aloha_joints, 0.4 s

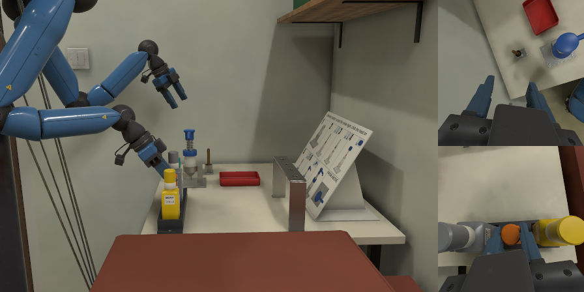R joints 8 -43 132 -18 -58 32, 287 -302 123, 49 -33 -81, -56 -83 0, 30. L joints -20 19 115 0 -104 -58, 568 37 300, 47 -17 -87, -87 -25 -42, 56. Torso joints 750. Base. Camera -353 -1228 466, 65 73 -22, 74 -67 -1
[-0.350, 0.329, 1.999, 0.002, -1.808, -1.007, 0.60, 0.133, -0.745, 2.310, -0.312, -1.010, 0.550, 0.32, 0.750, 0.000, 0.000, 0.000]

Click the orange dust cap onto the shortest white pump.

[-0.352, 0.335, 1.988, 0.000, -1.805, -1.006, 0.60, 0.154, -0.727, 2.264, -0.302, -0.978, 0.536, 0.23, 0.749, 0.000, 0.000, 0.000]
